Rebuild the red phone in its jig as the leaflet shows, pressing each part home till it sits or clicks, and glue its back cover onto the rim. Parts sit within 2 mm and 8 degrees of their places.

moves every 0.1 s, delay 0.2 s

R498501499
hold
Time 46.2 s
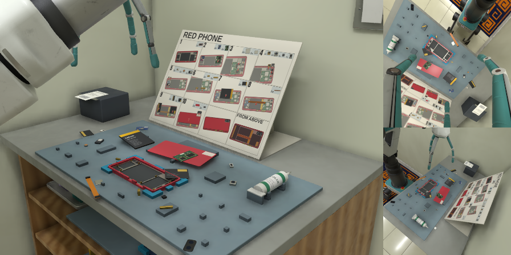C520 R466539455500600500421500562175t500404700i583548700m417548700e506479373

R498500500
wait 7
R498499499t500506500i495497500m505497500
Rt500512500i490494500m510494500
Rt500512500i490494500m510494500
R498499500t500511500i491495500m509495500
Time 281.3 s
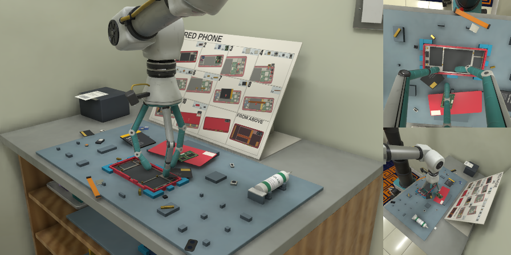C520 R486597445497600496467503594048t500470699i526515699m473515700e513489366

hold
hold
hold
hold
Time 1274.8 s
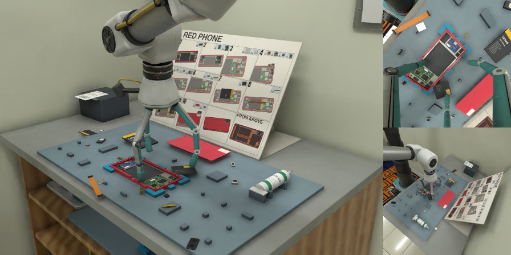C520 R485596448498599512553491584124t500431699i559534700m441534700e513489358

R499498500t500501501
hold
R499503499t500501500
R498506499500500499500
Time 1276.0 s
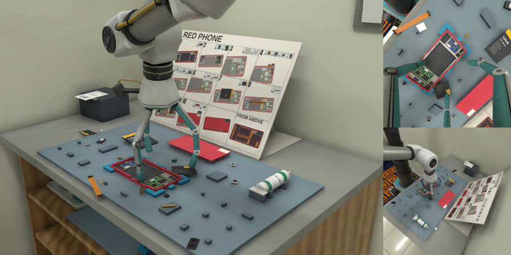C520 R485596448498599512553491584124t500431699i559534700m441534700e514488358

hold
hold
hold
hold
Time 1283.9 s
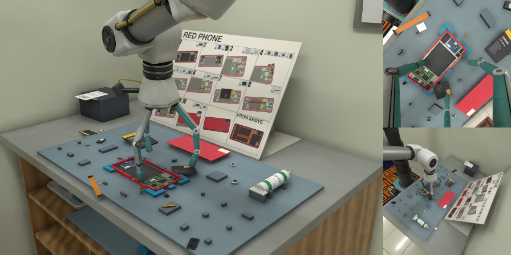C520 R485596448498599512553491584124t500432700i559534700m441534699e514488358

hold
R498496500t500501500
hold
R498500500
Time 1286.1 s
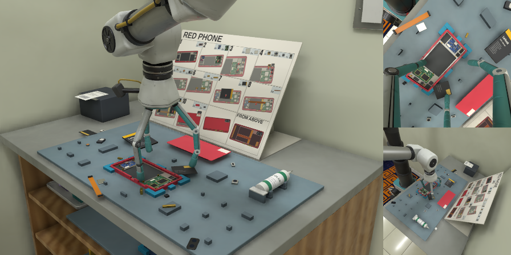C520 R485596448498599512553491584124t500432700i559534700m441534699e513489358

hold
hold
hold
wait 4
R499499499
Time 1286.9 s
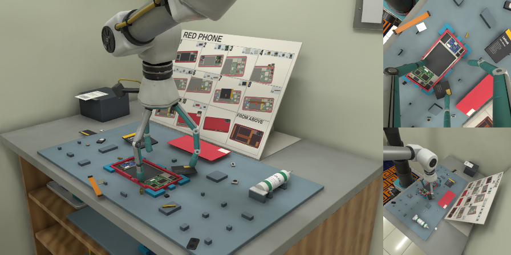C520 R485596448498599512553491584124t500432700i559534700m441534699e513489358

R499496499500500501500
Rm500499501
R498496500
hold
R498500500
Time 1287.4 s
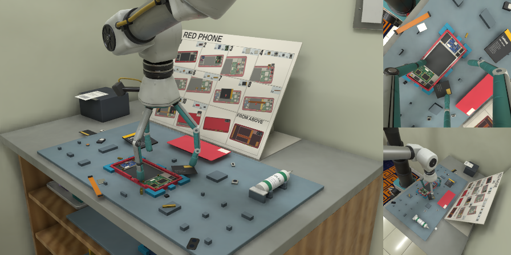C520 R485595448498599512553491584124t500431700i559534700m440534699e514488358

R499504499
R499507499500500499500m500501499e500500504
R498507499
hold
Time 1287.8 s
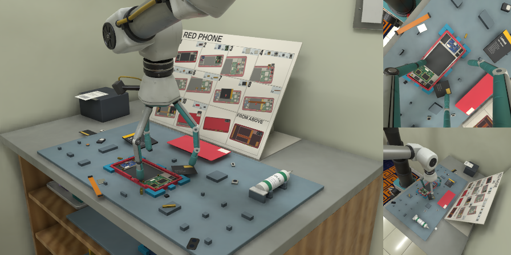C520 R485594448497599512553491584124t500431700i559534700m441534700e514488358

hold
Rt500501500
hold
hold
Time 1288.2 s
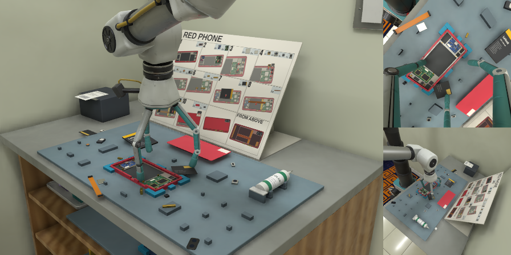C520 R485596448498599512553491584124t500431700i559534700m441535699e514488358

hold
hold
hold
hold
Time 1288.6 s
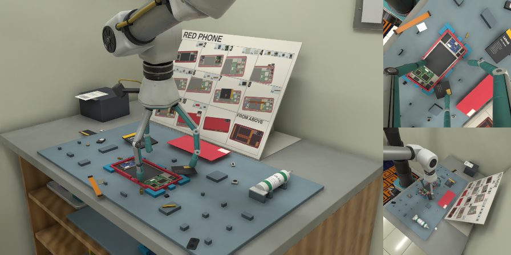C520 R485596448498599512553491584124t500431699i559534700m441535699e514488359

hold
hold
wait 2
Rt500501500
hold
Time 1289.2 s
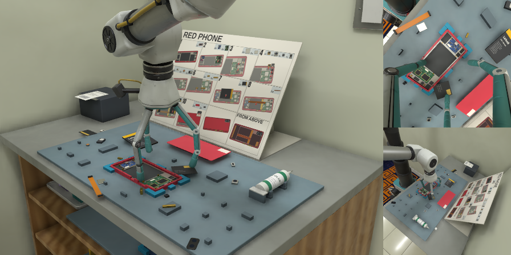C520 R485596448498599512553491584124t500431699i559534700m441535699e514488359

hold
Rm500499501
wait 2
Rt500501501
Rm501500500
R499499499
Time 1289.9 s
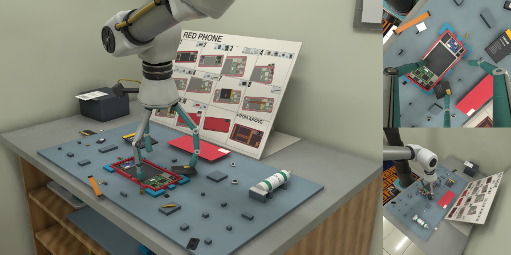C520 R485596448498599512553491584124t500432699i559534700m440534700e514488359

R499496499500500501500t500501500
R499496500m501499500
Rt500499500
Rm499500500
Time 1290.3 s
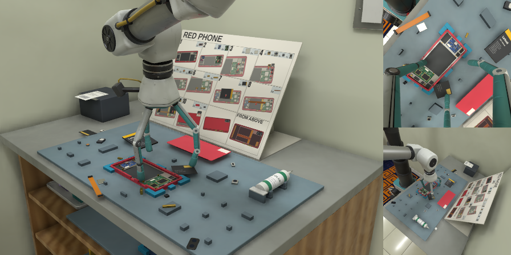C520 R485595448498599512553491584123t500433700i559534700m441534700e514488358

hold
R498504499t500500499
R498507499500500499500
R498507499
hold
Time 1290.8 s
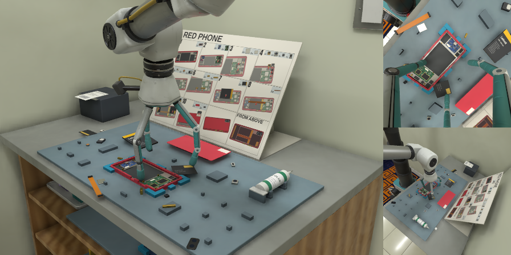C520 R485595448498599512553491584124t500432700i559534700m440534700e514487358

hold
Rt500500501m501500500
R499502500501500500500
hold
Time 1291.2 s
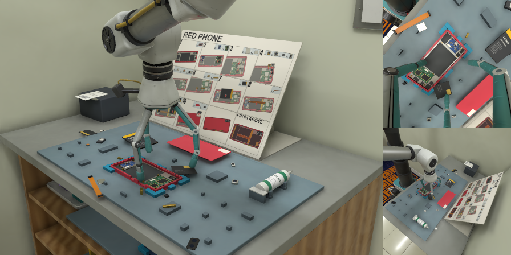C520 R485596448498599512553491584124t500432699i559534700m440534700e514488358

hold
R498502499
hold
hold
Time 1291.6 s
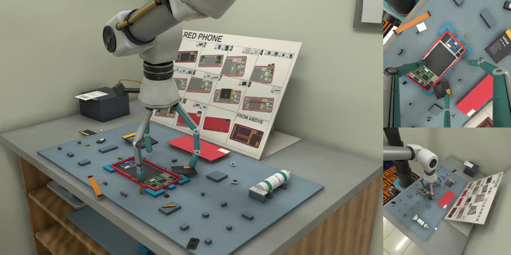C520 R485596448498599512553491584124t500431700i559534700m441534700e514488358

hold
hold
hold
hold
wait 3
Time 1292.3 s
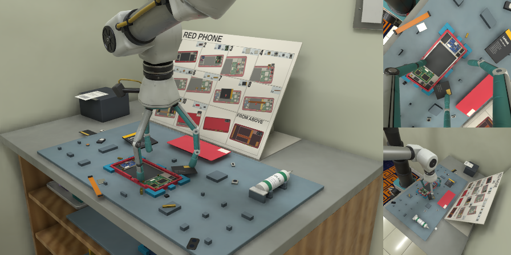C520 R485596448498599512553491584124t500432700i559534700m441534700e514488358

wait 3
Rt500500499
Rm499500500
hold
hold
R499499499
R499496499500500501500t500501501
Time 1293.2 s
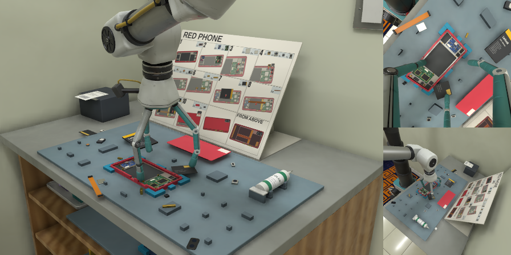C520 R485596448498599512553490584124t500431699i559534700m441534699e514488358

R499495500
hold
Rt500499500
R498501500t500499500m501500500
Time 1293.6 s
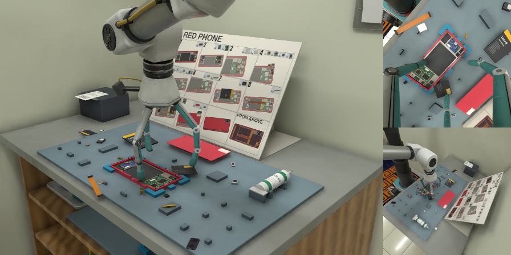C520 R485595448498599512553491584124t500432700i559534700m440534699e514488358

R498504499
R498507499500500499500
R498507499
hold
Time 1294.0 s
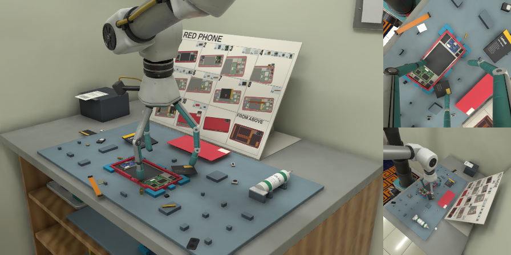C520 R485595448497599512553491584124t500431700i559534700m441534699e514488358

hold
hold
hold
hold
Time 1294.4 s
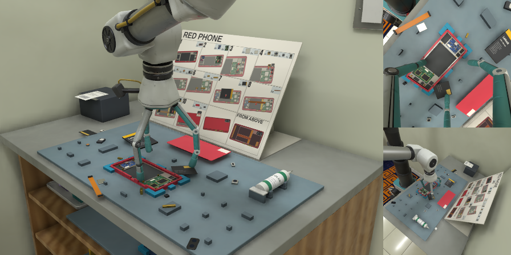C520 R485596448498599512553491584124t500432700i559534700m441534699e514488358

hold
hold
hold
hold
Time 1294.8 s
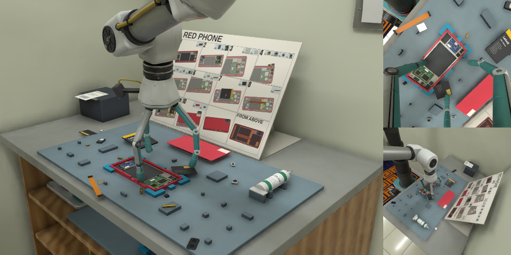C520 R485596448498599512553491584124t500431700i559534700m441534699e514488358

hold
hold
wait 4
Rt500501500
hold
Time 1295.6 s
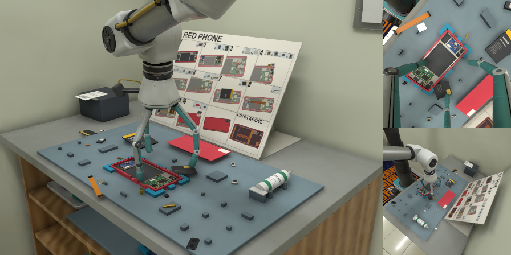C520 R485596448498599512553491584124t500431700i559534700m441534699e514488358

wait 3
R499502499m500500501
R499499499
R499496500500500501500
R499496500
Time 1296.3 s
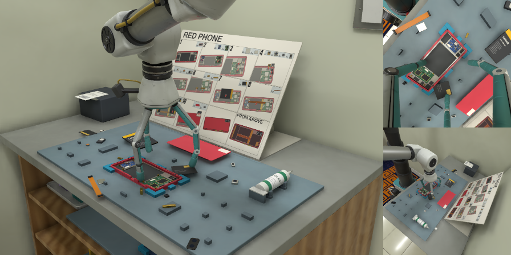C520 R485596448499599512553491584124t500431699i559534700m441534700e514488358

hold
Rm500500499
Rt500499500
R498503499
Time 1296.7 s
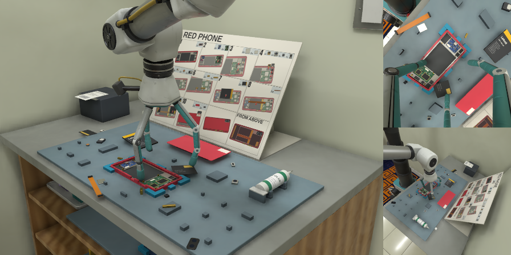C520 R485594448498599512553491584123t500432699i559534700m441534700e514488358

R498506499500500499500
R498507499
hold
hold
hold
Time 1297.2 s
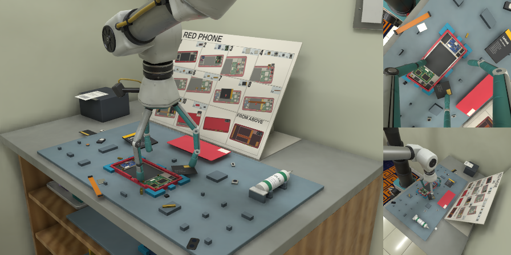C520 R485596448498599512553491584124t500432699i559534700m441534699e514488358

hold
hold
hold
hold
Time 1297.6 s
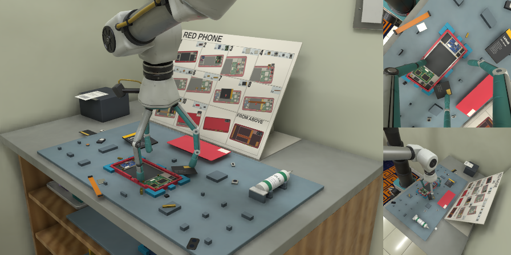C520 R485596448498599511553491584124t500432699i559534700m441534699e514488358

hold
hold
hold
hold
hold
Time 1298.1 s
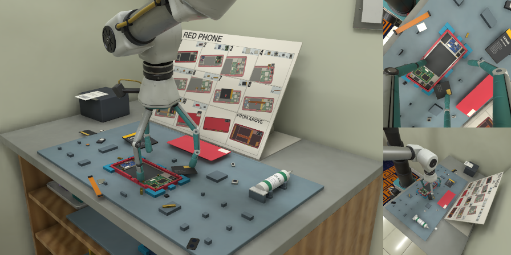C520 R485596448498599511553491584124t500431699i559534700m441534699e514488358

hold
hold
Rt500500501
Rm500500501
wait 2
Rt500501500
R498503499501500500500t500501499
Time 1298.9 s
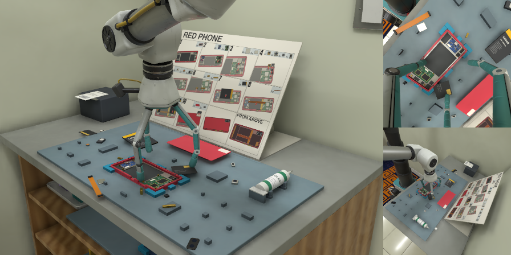C520 R485596448498599511553491584124t500431700i559534700m441534700e514488358

hold
Rm499500500
hold
hold
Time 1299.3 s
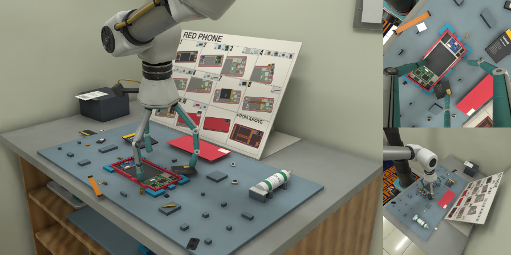C520 R485596448499599512553491584124t500431699i559534700m441534700e514489358

R499499500m500499500
R499496500500500501500
hold
R499497499
hold
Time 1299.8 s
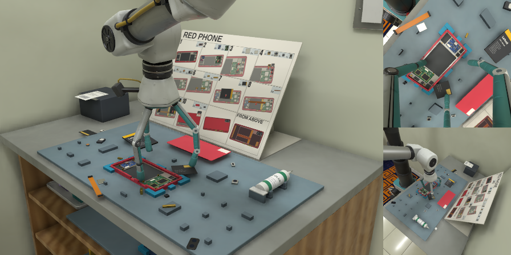C520 R485595448498599512553491584123t500432699i559534700m441534700e514488358

hold
R498503500
R498507500m500501500
R498507500500500499500
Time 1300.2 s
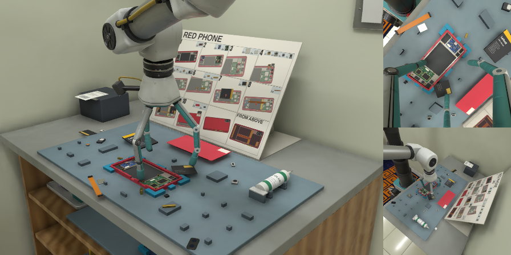C520 R485594448498599512553491584123t500432699i559534700m441534700e514488357

hold
hold
Rt500500501
hold
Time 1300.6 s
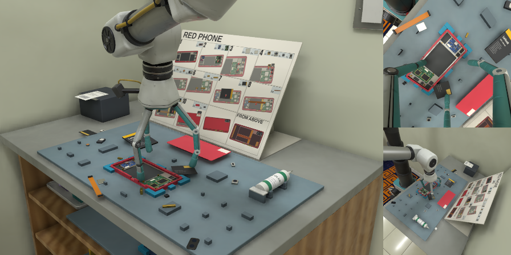C520 R485596448498599512553491584124t500432699i559534700m441535700e513489358

hold
hold
Rt500499500
hold
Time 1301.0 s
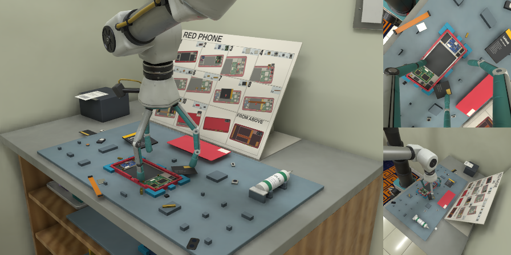C520 R485596448498599512553491584124t500432700i559534700m441535700e513489358

hold
hold
hold
hold
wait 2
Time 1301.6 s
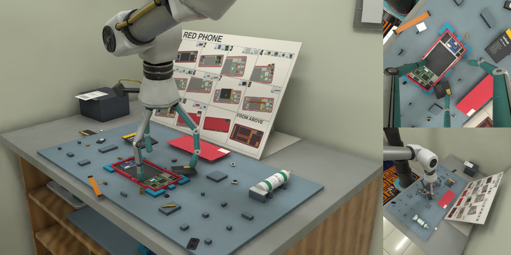C520 R485596448498599512553491584124t500432700i559534700m441535700e513489358

hold
hold
Rm500499500
hold
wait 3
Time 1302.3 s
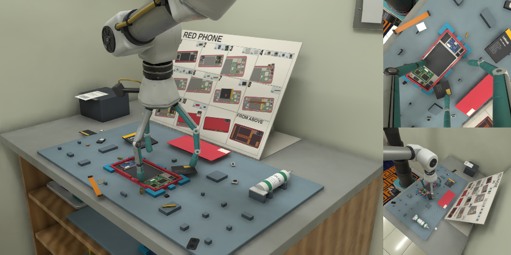C520 R485596448498599512553491584124t500431700i559534700m441534699e513489358

R498499499t500500499
R498496499500500501500
hold
R499496499t500500501
hold
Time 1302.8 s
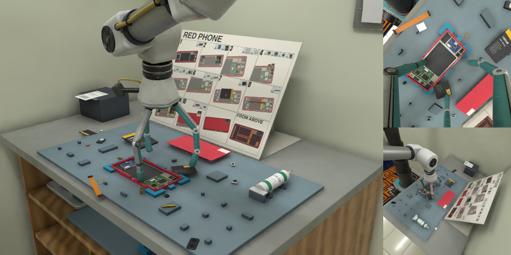C520 R485595448498599512553491584124t500431699i559534700m440534699e514488358

R499500499
R498504500
R498507500500500499500e500500504
R498507500
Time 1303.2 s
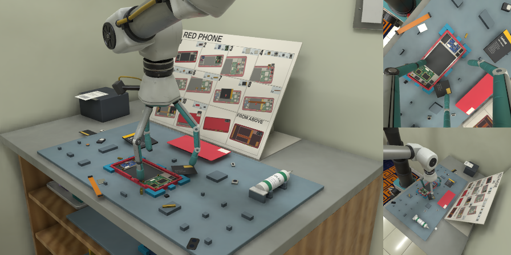C520 R485594448498599512553491584124t500431700i559534700m440534699e514488357

hold
hold
Rt500501500
hold
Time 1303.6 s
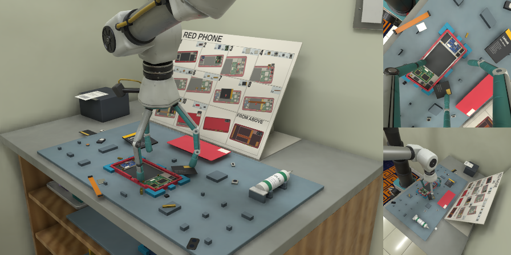C520 R485596448498599512553491584124t500431700i559534700m440534699e514488358

hold
Rt500501500
hold
hold
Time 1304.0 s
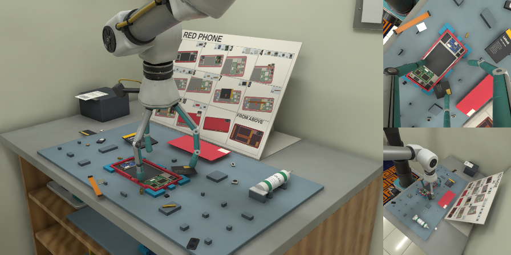C520 R485596448498599511553491584124t500431700i559534700m440534699e514488359

hold
Rt500502500
hold
Rm500501500
hold
R498502499501500500500
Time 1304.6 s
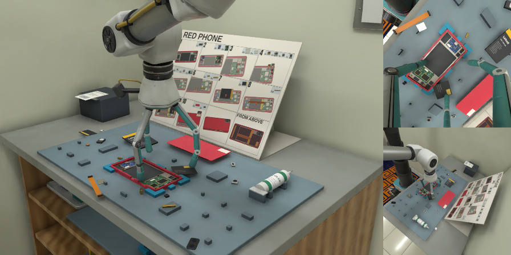C520 R485596448498599512553491584123t500432699i559534700m440534699e514488359

hold
hold
Rm501501500
hold
Rt500500501
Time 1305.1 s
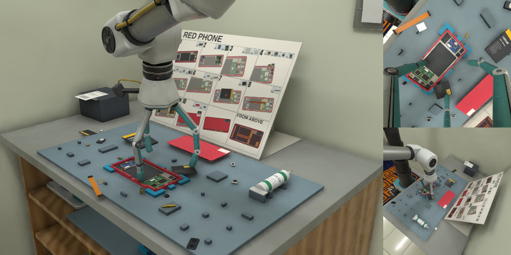C520 R485596448498599512553490584123t500432699i559534700m440534699e514488358

hold
hold
hold
R499499499
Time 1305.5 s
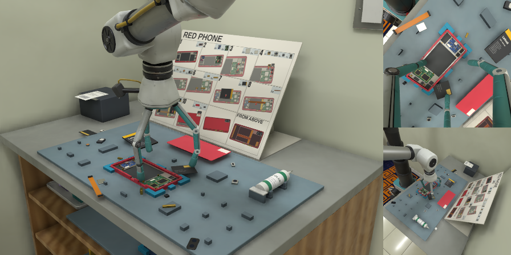C520 R485596448498599512553491584123t500432700i559534700m441535699e514488358

R499496499500500501500
Rt500499500m500500501
Rt500499499m500499500
hold
hold
